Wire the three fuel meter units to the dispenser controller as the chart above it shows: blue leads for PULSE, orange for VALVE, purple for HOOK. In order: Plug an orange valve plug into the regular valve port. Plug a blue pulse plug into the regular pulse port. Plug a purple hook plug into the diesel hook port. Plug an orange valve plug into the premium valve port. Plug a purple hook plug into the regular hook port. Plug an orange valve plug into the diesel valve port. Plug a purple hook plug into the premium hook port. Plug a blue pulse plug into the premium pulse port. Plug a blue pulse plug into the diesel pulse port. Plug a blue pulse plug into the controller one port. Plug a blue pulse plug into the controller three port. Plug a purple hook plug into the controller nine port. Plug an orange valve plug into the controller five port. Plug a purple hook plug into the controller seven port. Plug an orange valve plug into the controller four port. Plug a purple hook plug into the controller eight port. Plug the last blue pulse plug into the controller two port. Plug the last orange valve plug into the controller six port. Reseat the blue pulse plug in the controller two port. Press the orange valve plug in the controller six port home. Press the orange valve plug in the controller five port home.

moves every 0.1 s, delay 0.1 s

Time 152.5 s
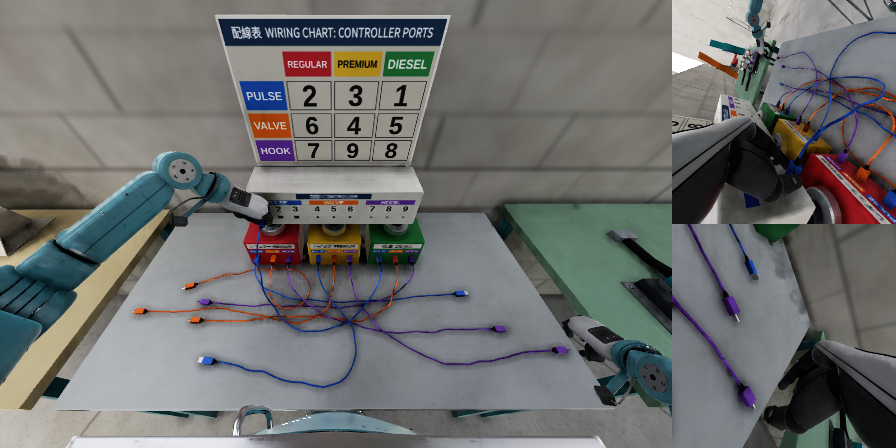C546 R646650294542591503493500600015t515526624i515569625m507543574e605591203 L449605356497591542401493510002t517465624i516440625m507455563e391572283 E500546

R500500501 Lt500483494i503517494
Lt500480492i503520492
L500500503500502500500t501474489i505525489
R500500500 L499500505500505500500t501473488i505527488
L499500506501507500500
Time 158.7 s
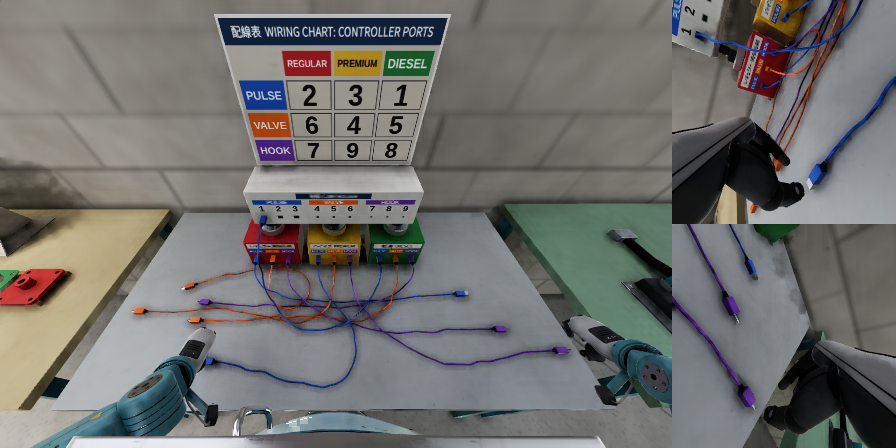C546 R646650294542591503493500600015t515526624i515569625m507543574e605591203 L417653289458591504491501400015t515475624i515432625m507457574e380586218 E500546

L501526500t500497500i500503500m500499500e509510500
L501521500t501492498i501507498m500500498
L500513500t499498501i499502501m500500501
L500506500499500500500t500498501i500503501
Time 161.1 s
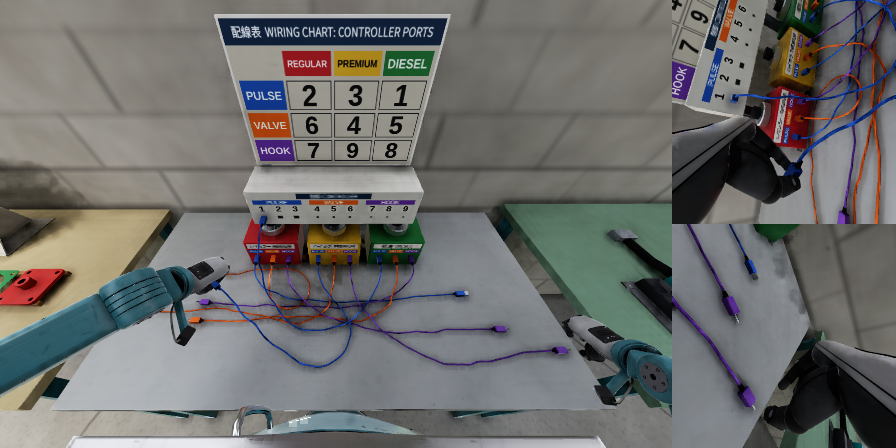C546 R646650294542591503493501600015t515526624i515569625m507543574e605591203 L424620325465590525442500419002t515466624i516441626m507455563e372574247 E500546

L519458519500519499500t503478491i504522490
L524464515500519500500t503476490i503525489
L529470511500519500500t504475490i503526488
L534477506499519499500
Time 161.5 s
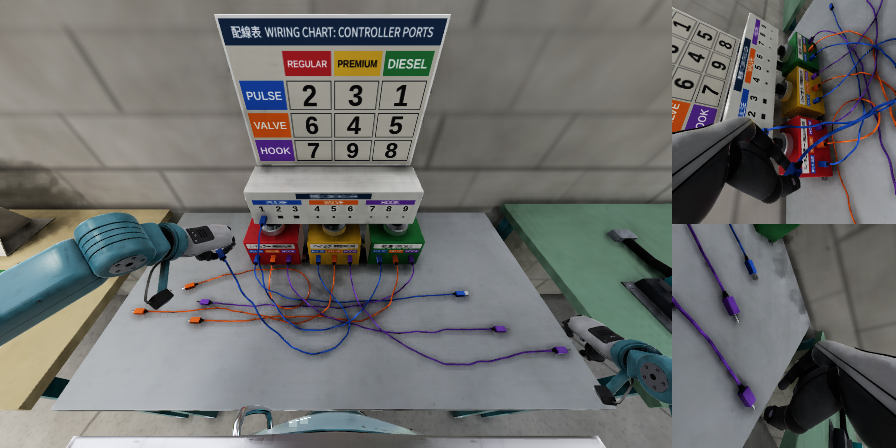C546 R646650294542591503493501600015t515526624i515569625m507543574e605591203 L435601333474590535419500441002t515465624i517441626m507455563e374571258 E500546

L538484502500519499500t503482493i502519492
L541491501500520500500t503484495i503516494
L542495505500520500500t502489496i502512496
L542498514500519500500
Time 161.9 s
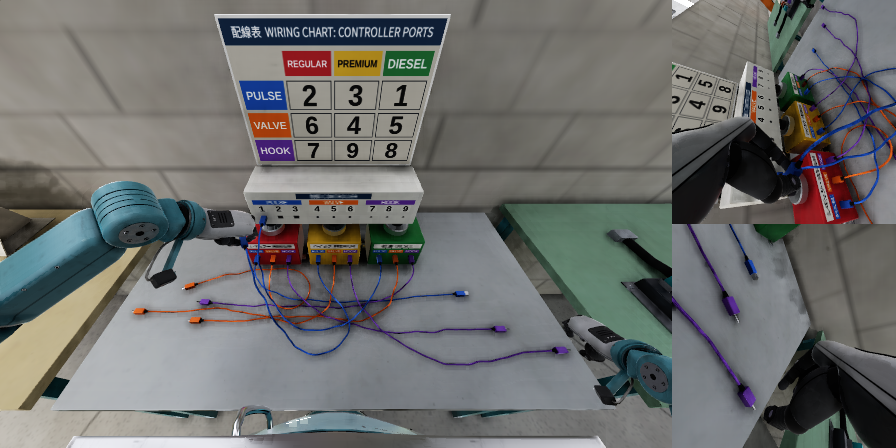C546 R646650294542591503493501600015t515526624i515569625m507543574e605591203 L450597334484590539407500463002t516466624i516441626m507455563e382575270 E500546

L542499524500519500500t501487496i502513496
L538503530500519499500i502513495
L531512533500518499500t502484495i503516494
L520519530500514500500t502482494i503519493
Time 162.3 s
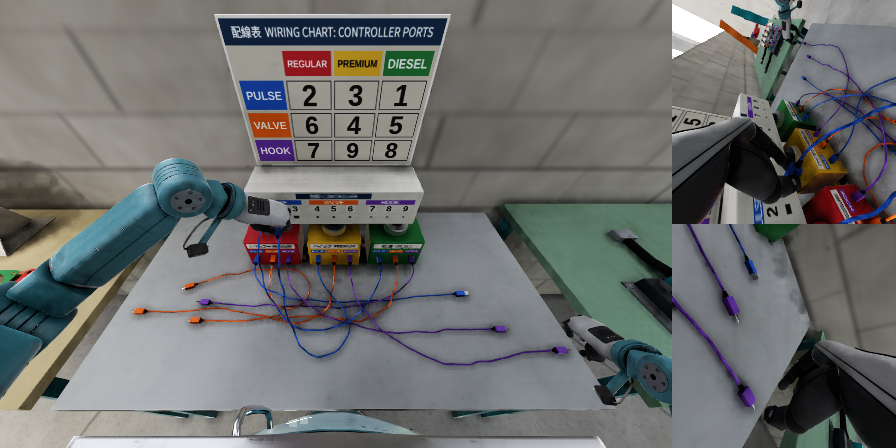C546 R646650294542591503493501600015t515526624i515569625m507543574e605591203 L467598344496591542400500490003t516466624i516441626m507455563e395577283 E500546

L508521522501507500500t502479492i504521491
L501516513t502476491i504523490
L499508505t503474489i505525488
L500502501500500500500t503481493i501519492
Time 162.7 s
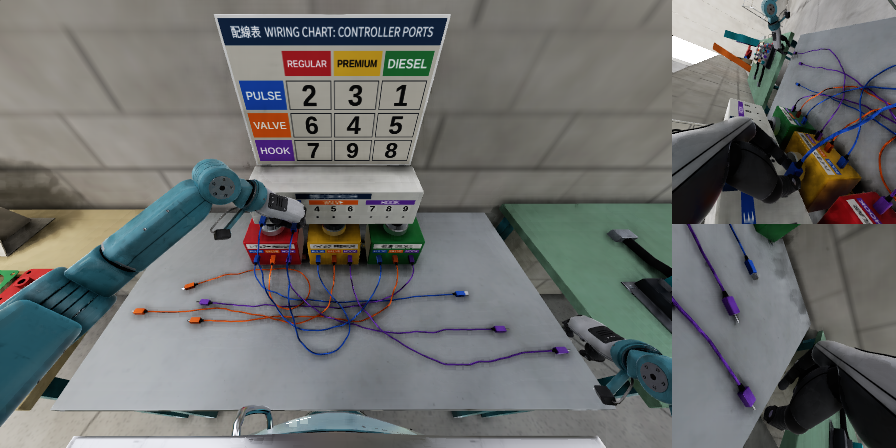C546 R646650294542591503493500600015t515526624i515569625m507543574e605591203 L471605353500591542400500500002t515465624i519442626m507455563e400578286 E500546

Lt503489497i499512496
hold
hold
hold
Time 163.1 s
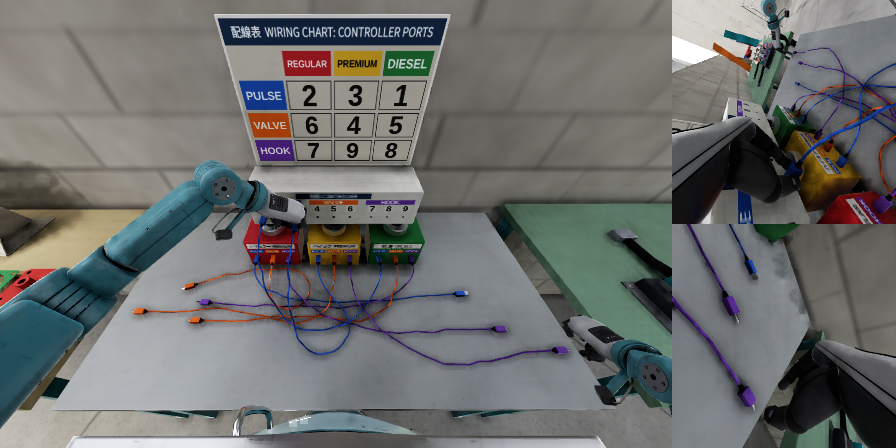C546 R646650294542591503493500600015t515526624i515569625m507543574e605591203 L471605353500591542400500500003t516466624i516441626m507455563e400578286 E500546

hold
hold
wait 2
L499498502497501497500
L499497505495502495500
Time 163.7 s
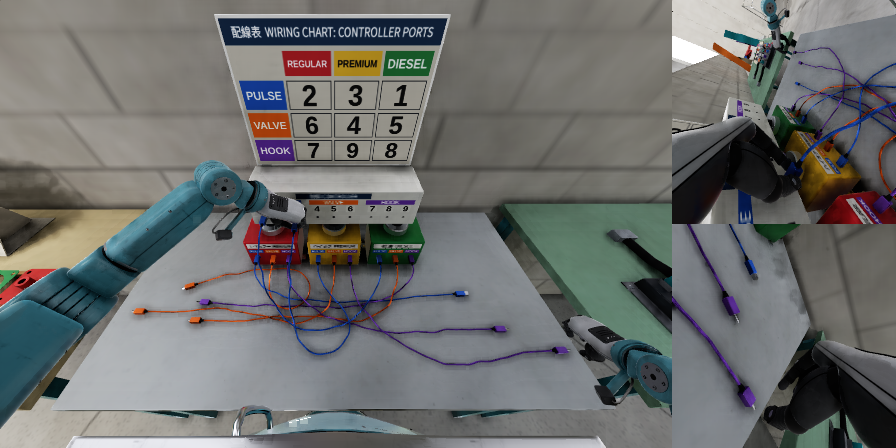C546 R646650294542591503493500600015t515526624i515569625m507543574e605591203 L471605353500591542400500500003t516466624i516441626m507455563e400578286 E500546

L499498507496502496500
L500500506
L500500506
L500500506
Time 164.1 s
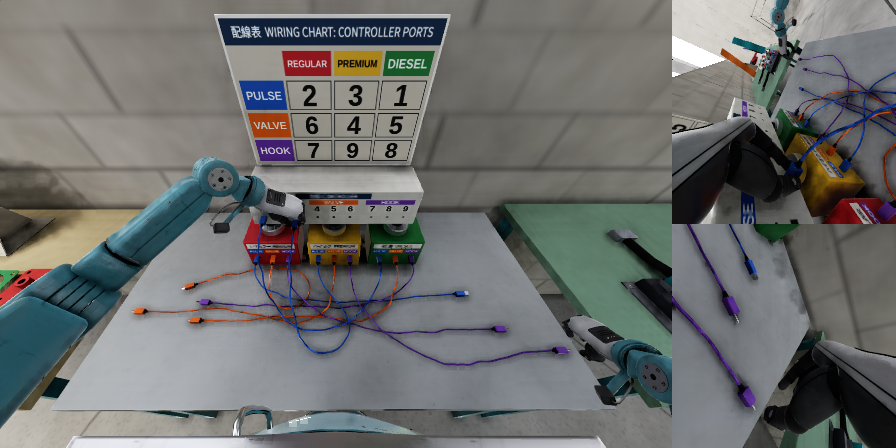C546 R646650294542591503493500600015t515526624i515569625m507543574e605591203 L471604355506593538400505502003t516466624i516441626m507455563e402578288 E500546

hold
hold
Lt501485495i503515494
Lt501483494i503518493
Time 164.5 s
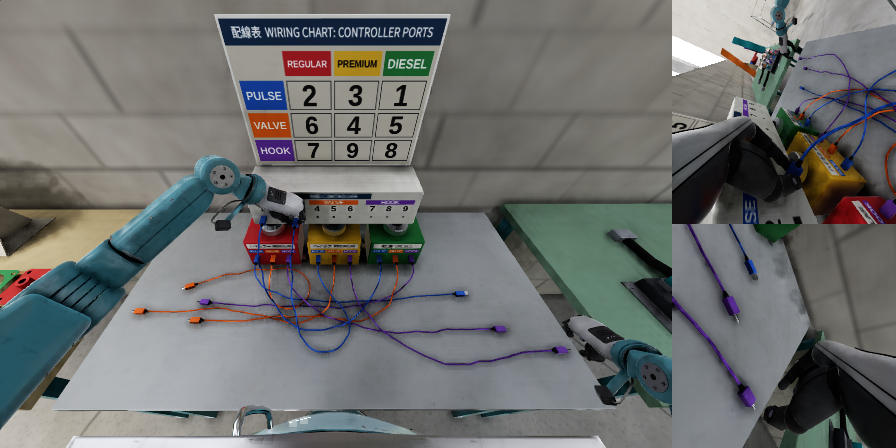C546 R646650294542591503493500600015t515526624i515569625m507543574e605591203 L471605356506593537400505502003t516466625i516441626m507455563e402577288 E500546

Lt501480493i504520492
L500500501t501477491i504522491
L499500502500501500500t502471487i505528486
L500501504500505500500t502473489i503526488
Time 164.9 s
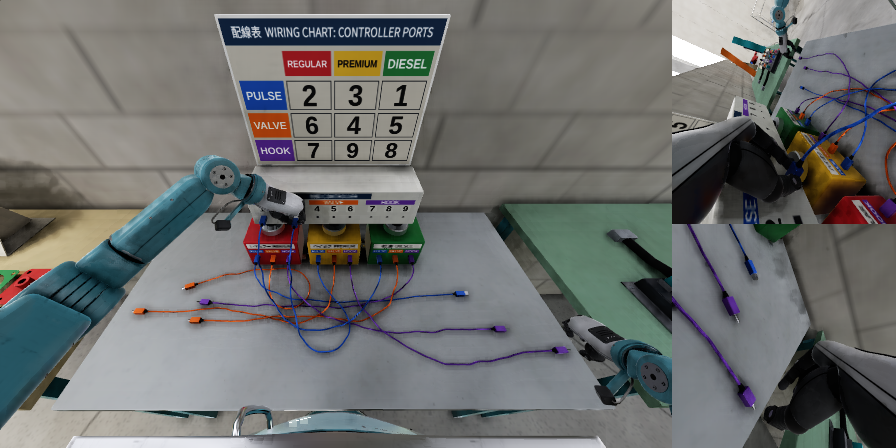C546 R646650294542591503493500600015t515526624i515569625m507543574e605591203 L471604356506593537400505502002t516466624i516442626m507455563e402577288 E500546

L499501506500507500500t503471487i506528486
L498500507500507500500t502471487
L499500506501507500500
L499500506501506500500i506529486
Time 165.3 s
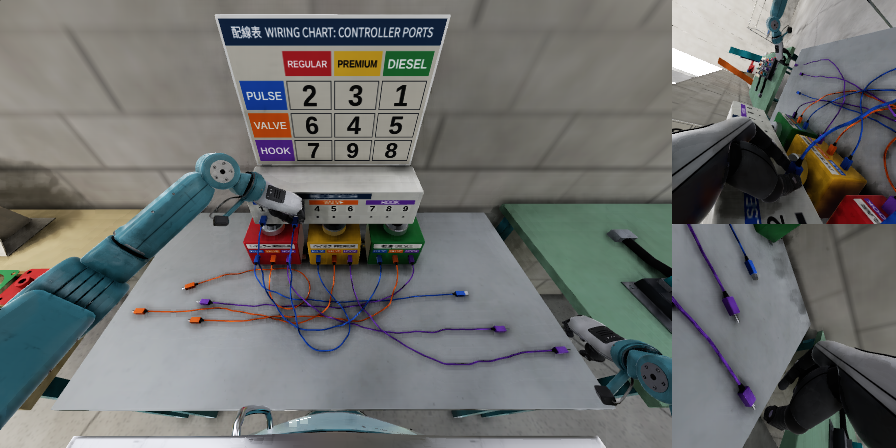C546 R646650294542591503493500600015t515526624i515569625m507543574e605591204 L471605358509593536401505512001t517465624i516442626m507455563e404576290 E500546

L498501507500505500500
L498501508500505500500
L498501509501505500500t499473488
L498501509501505500500
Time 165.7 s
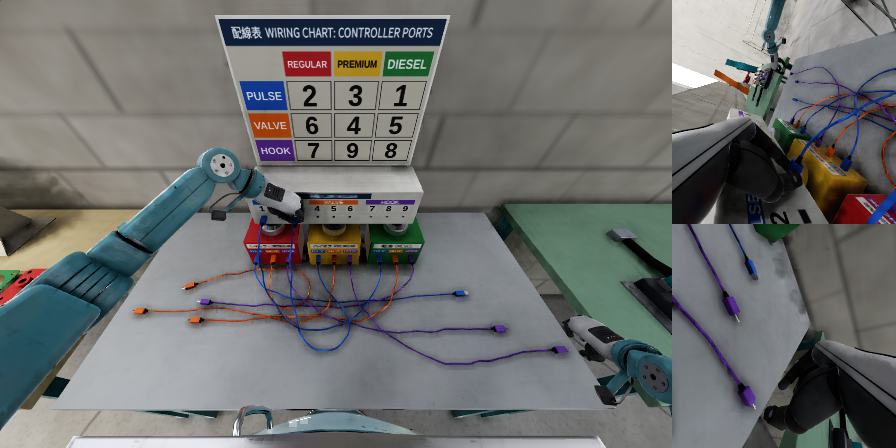C546 R646650295542591503493500600015t515526624i515569625m507543574e605591204 L471605359513593535402505522001t519464624i516441626m507455563e406575292 E500546

L498501509500505500500
L498501509500504500500
L499501508501502500500t497474488i506530485
L499501507501501500500
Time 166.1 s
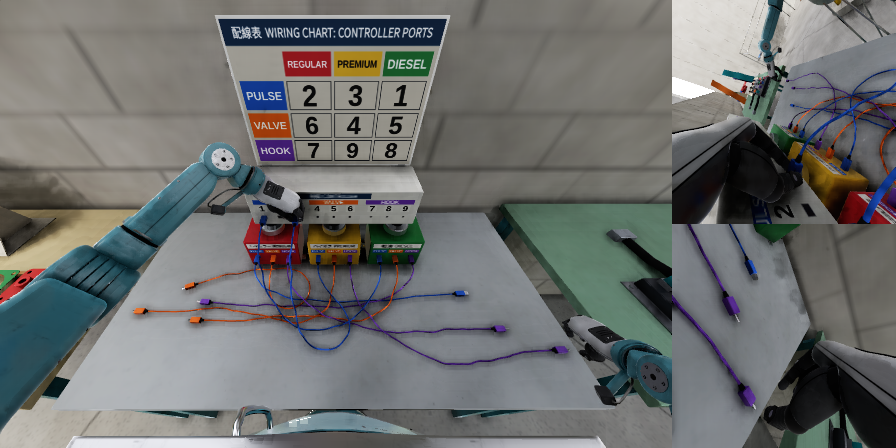C546 R646650295542591503493500600015t515526624i515569625m507543574e605591204 L471605360515593534404505527001t520464624i516441626m507455563e408574294 E500546

hold
Lt495475489
hold
hold
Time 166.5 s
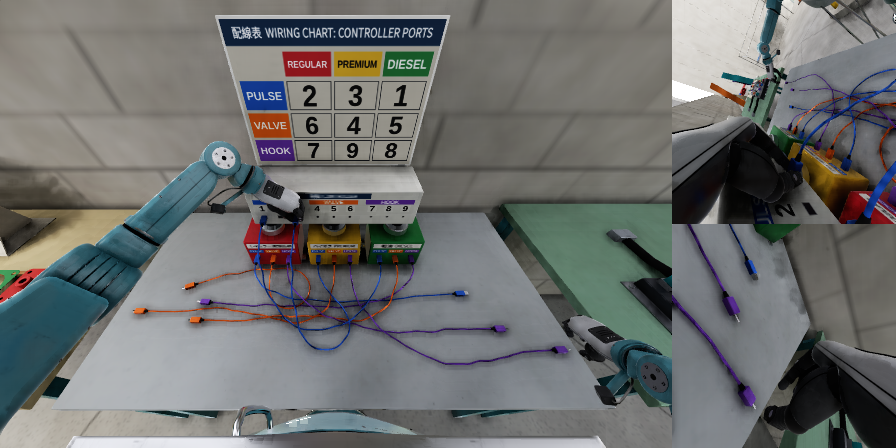C546 R646650295542591503493500600015t515526624i515569625m507543574e605591204 L471605360515593534404505528000t520463623i516441626m507455563e408574294 E500546

R499513502500502500500t500501500i500498500 L499501503t497481493i505524490
R499526502500504500500t500504499i501496499 L499501500t498493498i501509497
R499529502t500501500i500499500 L499501499t500501500i500499500
R499525501500502500500t500504499i500496499 L498501499i500499500
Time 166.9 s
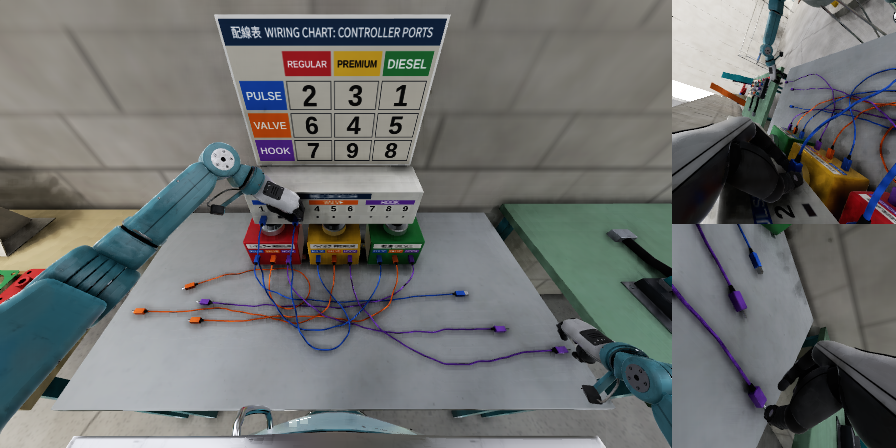C546 R646658294542591501496500600012t515528624i516566625m507544574e602595206 L471605359515592535404505528002t520464624i515439626m507455563e407575293 E500546

R499515500t500500501i500500501 L499501499t500502500i500499500
R499506500t500503500i500497500 L500499497t500502500i500499500
R499502500t500503501i500497501 L500489492t499506500i500495499m500500502
R500501500t500505500i500495500 L499478488t497509501i500492499
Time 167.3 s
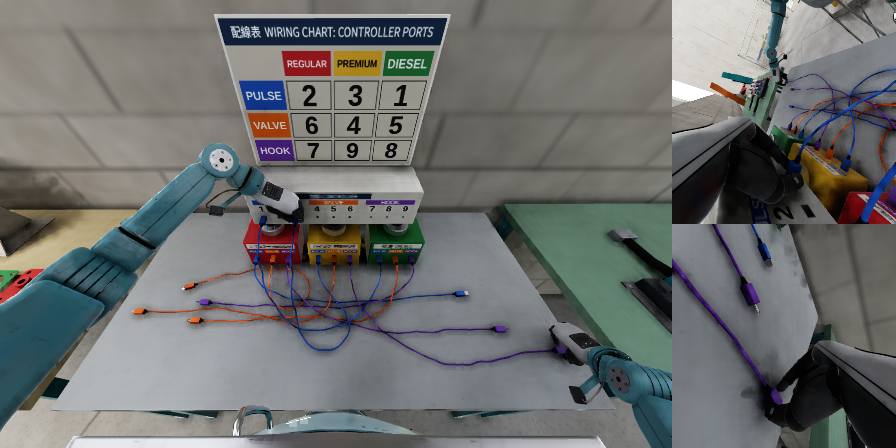C546 R645662294542591501497500600009t515530624i515564625m507544574e601596207 L470603357515593535404505528006t520467624i515436626m507455563e406574292 E500546

Ri500495500 L500472486t496507501i500494499m500501507
Rt500505500i501494500 L500474487i500497500m499501504
Rt499503500i500498500 L500484492t498502500i500501500m499501508
Rt501510497i502491497m500500499 L500494497i500501500m500500502
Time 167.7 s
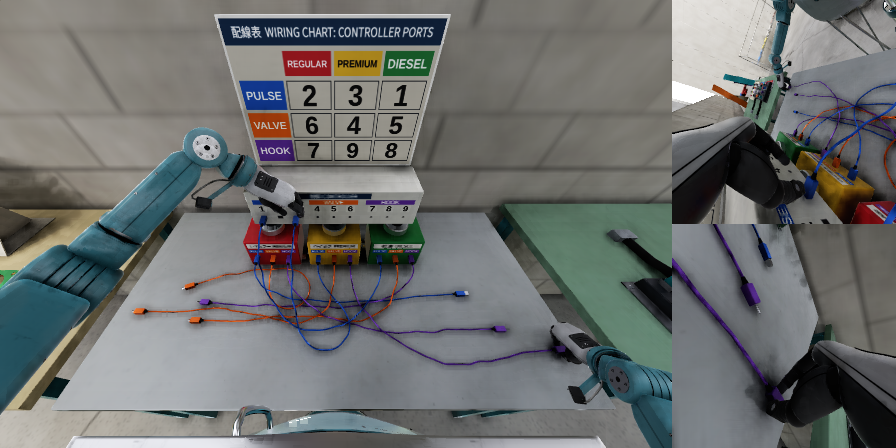C546 R645662295542591501497500600004t515533625i516560626m507544574e601596207 L470593353515592535404505528015t516474625i515431625m506456569e402572292 E500546

R500501500t502519492i503482492m500500497 Lt499501500m500500502
Rt503525489i505475488 Lm500500502
Ri504476489m500500497 Lm500500503
Rt503525490i505476489m500500497
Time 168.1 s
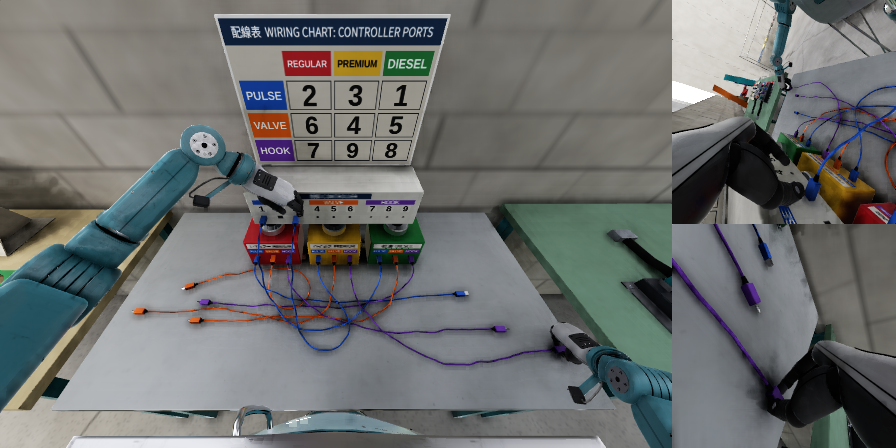C546 R645662295542591501497500600001t515535624i516559625m507544571e601596207 L470593352515593535404505528016t516475625i515431625m506457572e402572292 E500546

Rm500500497 Lm500500502
R499500500m500500497
hold
Rm500500497
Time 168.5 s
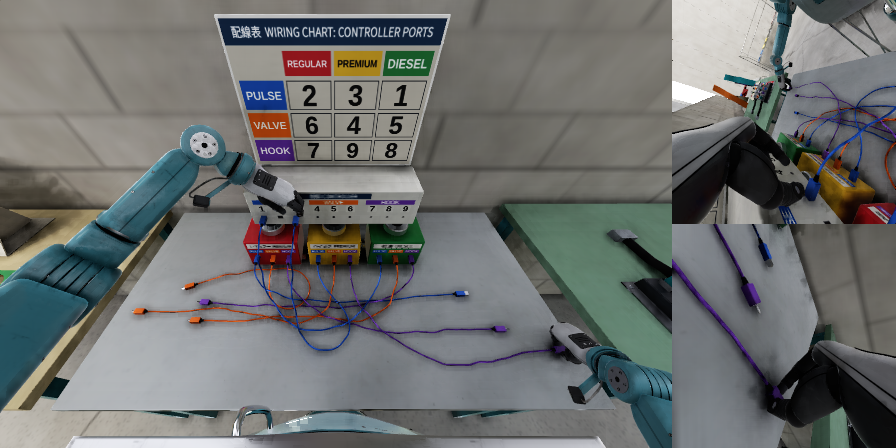C546 R645662295542591501497500600001t515535624i516559625m507544567e601597207 L470593352515593535404505528016t516475625i515431625m506457574e402572292 E500546

hold
hold
R500486500500499500500m500500497 L492500496501495500500
R498472501500497500500e506491491 L482501491502490500500
R487463503500493500500 L473501487504486500500
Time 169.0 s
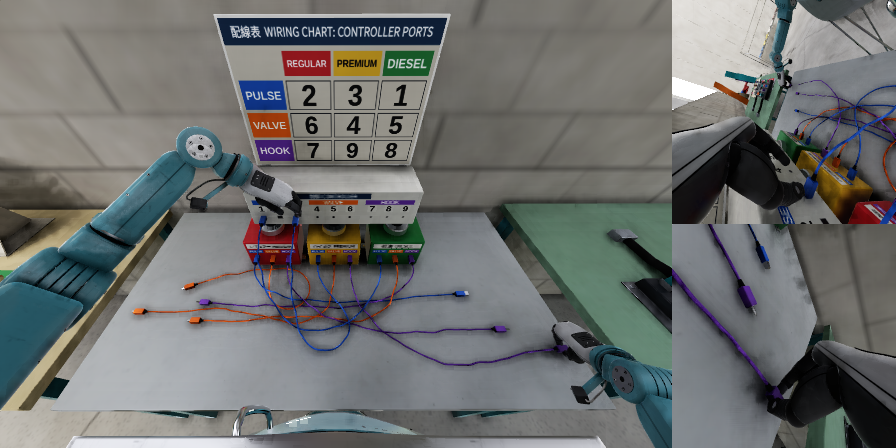C546 R645657295542591502495500600001t515535624i516559625m507544564e602595205 L467593351512592537402505521016t516475625i515431625m506457574e398573288 E500546

R475460506500491500500m500501499 L468501484504483500500e464500468
R465461509500490500500 L465501483504482500500
R460466510500489500500 L465502483504481501500
R458468511500489500500 L465502483504481501500
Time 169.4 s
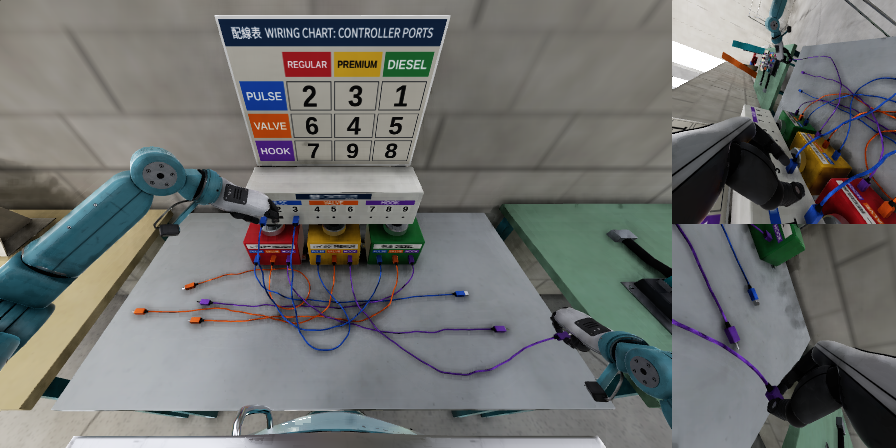C546 R631641298542590508481500598002t515535624i516559625m507545563e604590201 L452594344501589545400503495016t516475625i515431625m506457574e383572274 E500546

R457468512500488500500 L465501483503481501500
R457468512500488500500 L465502483503481501500
R457468512500487501500 L465504484503481502500
R458468515500486501500 L465508484502481502500
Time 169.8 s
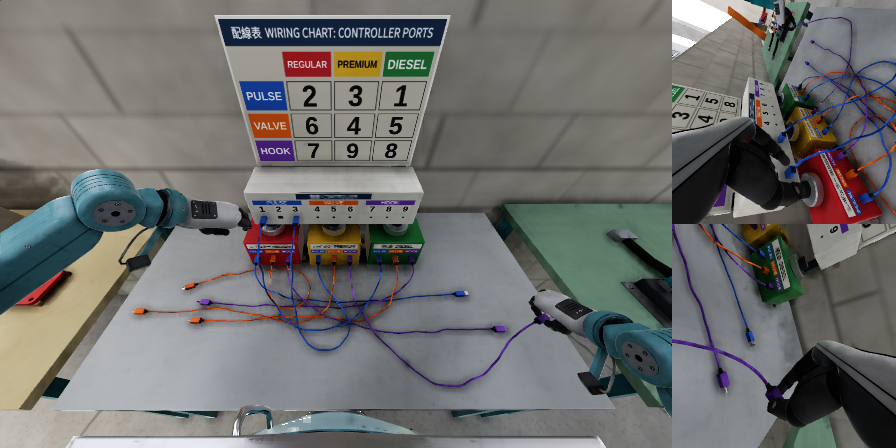C546 R613627304540590516464500593002t515535624i516559625m507545563e608588203 L436595337486587547405503467016t516475625i515431625m506457574e372567258 E500546

R459470518500486500500 L466511484501481502500
R461471523500486500500 L468516484501481501500
R462471526500486501500e520494542 L470520484500481501500
R461471524500485501500e518492545 L473524486500481501500
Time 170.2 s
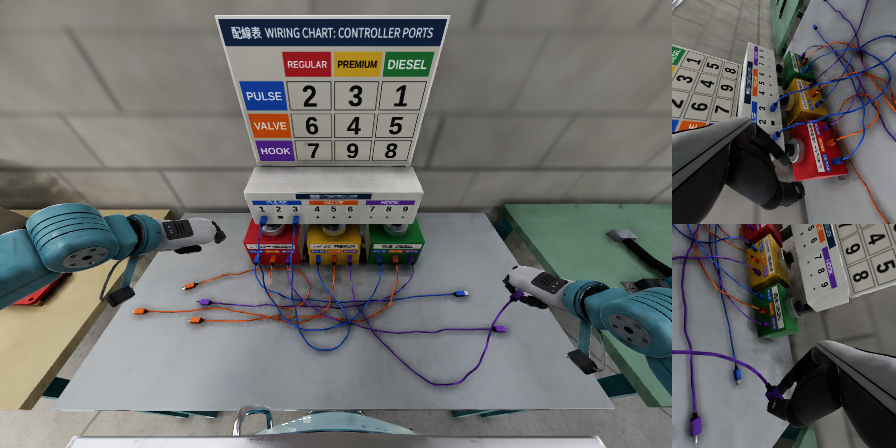C546 R596614313536590523446500584002t515535624i516559625m507545563e616585217 L422601330472586543418501443016t516475625i515431625m506457574e365558246 E500546

R459471521500483501500e516488545 L476528487500480501500
R459473520500482500500e513486545 L479531488499480500500
R459475519500481500500e507489546 L481534489499480500500
R460480517500481501500e500494543 L483536490499480499500
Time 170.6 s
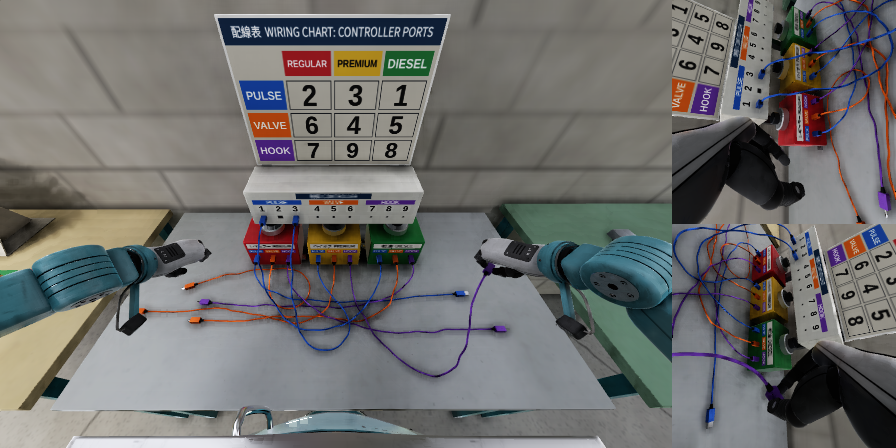C546 R578603322529590531426501567002t515535624i516559625m507545563e622580236 L412614325460586532438501422016t516475625i515431625m506457574e365559241 E500546

R461484516500481501500e495499540 L485537491499481499500
R462488515500480501500e490504537 L486537491498481498500
R465492516500480501500e486506535 L486537491498480498500
R467495521500481501500e482507536 L485537492499480498500
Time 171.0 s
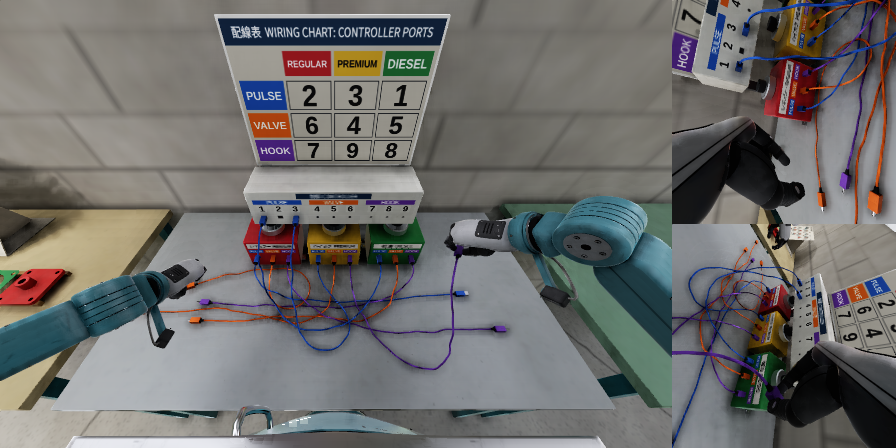C546 R562597329519591538410501544002t515535624i516559625m507545563e618581253 L406630320456588518463500407016t516475625i515431625m506457574e369570238 E500546

R469497527500481501500e478507539 L486536492499481498500
R469498531500481500500 L486535492499482497500
R471500532501481500500 L487534492500483497500
R477508531501481501500 L489528493500486497500
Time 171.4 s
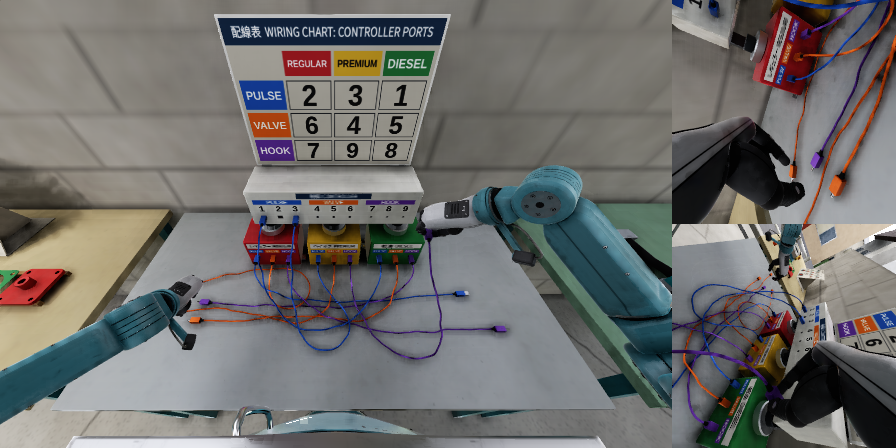C546 R549596341508591542401501517002t515535624i516559625m507545563e608583270 L400645316457590505489500401016t516475625i515431625m506457574e375581234 E500546

R485516529500483501500 L492520495500491498500
R493520523500490500500 L496510498
R498519516501496500500 L499504499500499500500
R500512508
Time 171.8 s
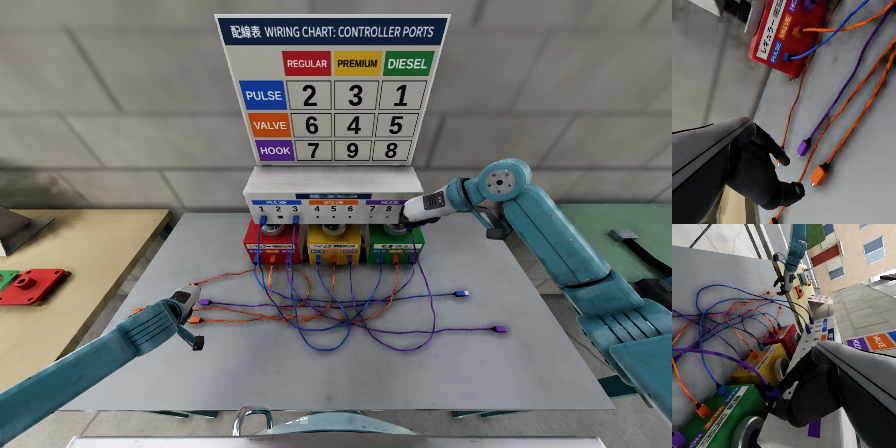C546 R544604351500591542400500500002t515535624i516559625m507545563e601584276 L398650315458591501498500400016t516475625i515431625m506457574e377584233 E500546

hold
hold
hold
hold
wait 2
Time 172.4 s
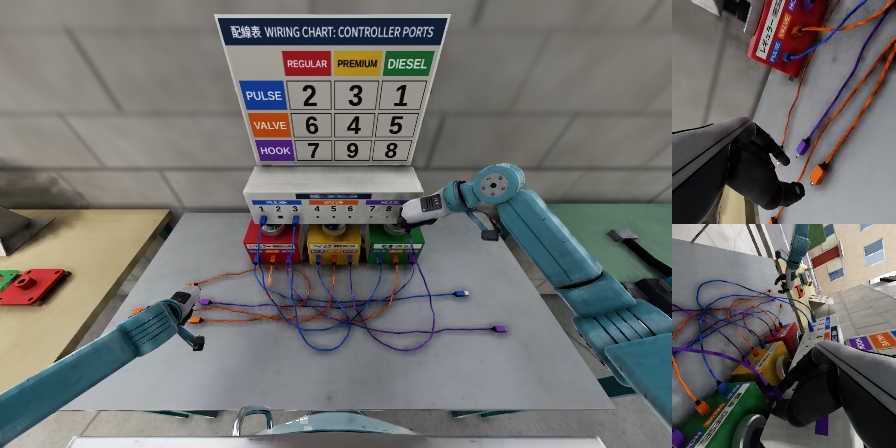C546 R544605352500590543400500501002t515535624i516559625m507545563e601584276 L398650315458591501498500400016t516475625i515431625m506457574e377584233 E500546

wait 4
R500500503499501500500
R499500506498502500500
R499500507
R499500506
R500500506
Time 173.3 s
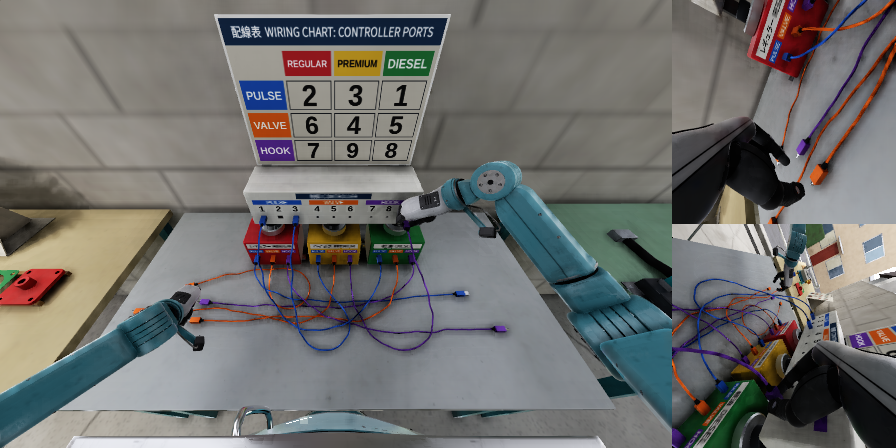C546 R544605354501591541400500502002t515535624i516559625m507545563e599583278 L398650315458591501498500400016t516475625i515431625m506457574e377584233 E500546

R500500506
R500500504
hold
hold
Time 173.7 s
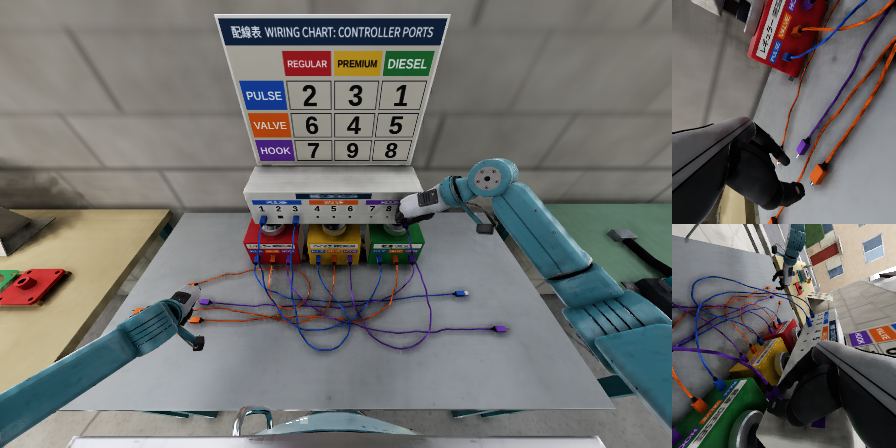C546 R544605356501591541400500502002t516535624i516559625m507545563e598583280 L398650315458591501498500400016t516475625i515431625m506457574e377584233 E500546

hold
R501500504501497500500t504527488i505474488
R502500506501494500500t504528488
R502500507500492500500i505473487
R502500506500493500500
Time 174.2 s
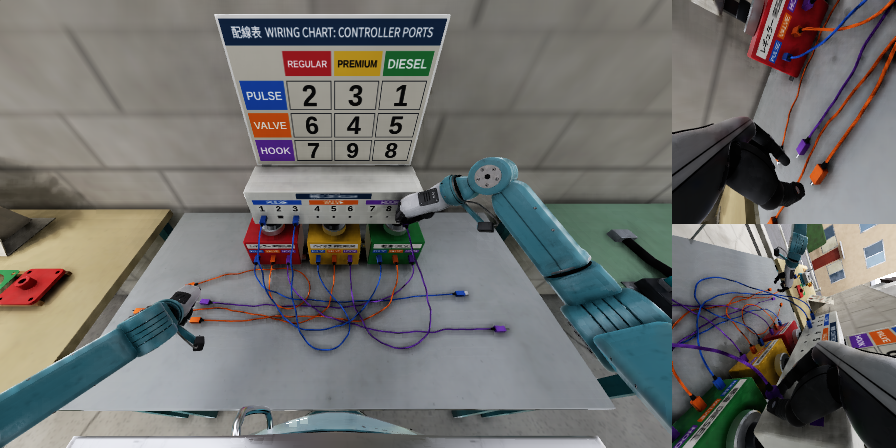C546 R544605357498591541400500496001t517535624i516559625m507545563e598582281 L398650315458591501498500400016t516475625i515431625m506457574e377584233 E500546

R502501506500494500500
R502501507500494500500
R502501508501494500500
R502501508501495500500t499527488
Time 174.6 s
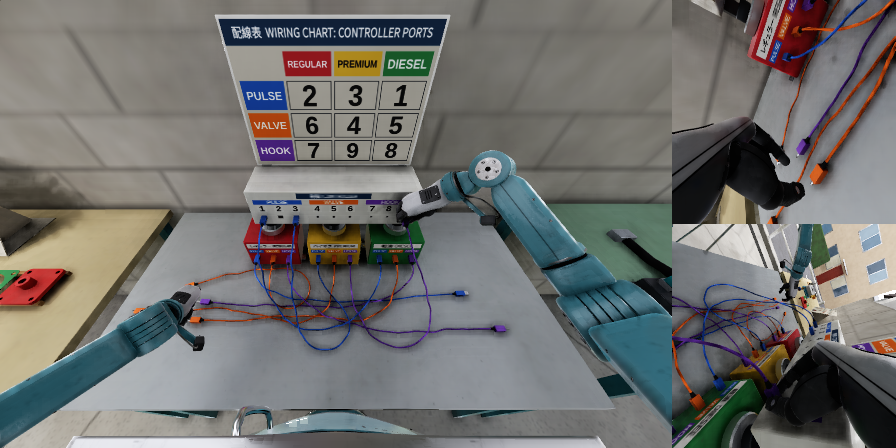C546 R545605358494591540401500486001t520536624i517559625m507545563e596581284 L398650315458591501498500400016t516475625i515431625m506457574e377584233 E500546

R503502508501495499500
R503502508500495499500
hold
hold
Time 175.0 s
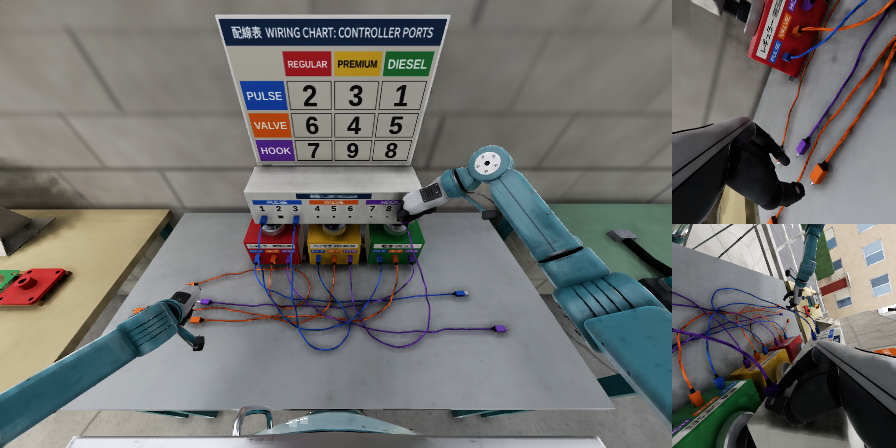C546 R545605360491591540402500478001t520537624i517560625m507545563e595579286 L398650315458591501498500400016t516475625i515431625m506457574e377584234 E500546

hold
R502502502t498513495i502485494 L500513502500499500500t500497500i500502500
R502502499t500499500i500499500 L500525502t500493499i501506499m500500499
R502502499i500501500 L501528501500499500500t500497500i500502500m500499500
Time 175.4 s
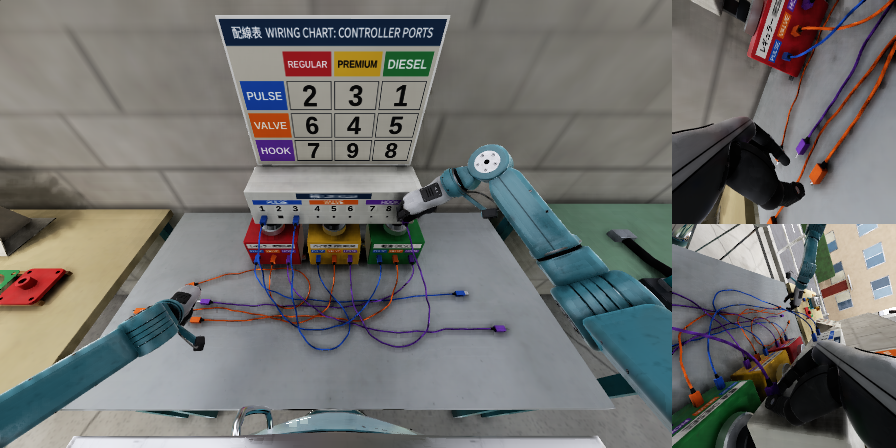C546 R545605359491591540402500479002t520536624i517561626m507545563e596580285 L398655315458591501499500400013t516472625i516433625m506457574e379587233 E500546

R502502498t500498500i500501500 L501523500500499501500t500498500i500502500
R501501498t500498500i500501499 L501514500t499497500i499503500m500500501
R501499497t500497500i500501499 L500505501t500496500i500504500
R501489493t498492500i500506499m500499504 L500502500t500495500i500504500
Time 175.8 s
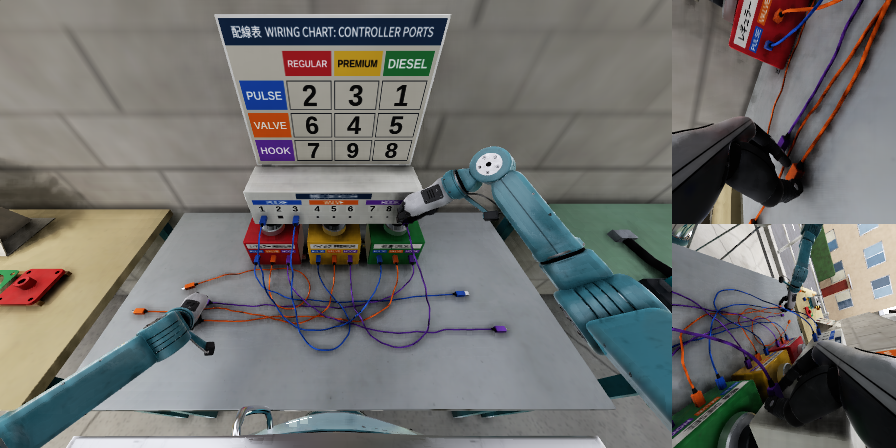C546 R545605358492591540402500479005t520534624i516564626m507545563e596580284 L398662315457590500499500400008t515469624i515436625m506456574e382591233 E500546

R500478488t497492501i499506500m500500506 Lt500496500i500504500
R500472486t496493500 Lt500495500i500504500
R499473487t497497500i499500500m499500506 Lt500495500i500503500
R500483492m499499505 Lt501491497i501509497m500500499
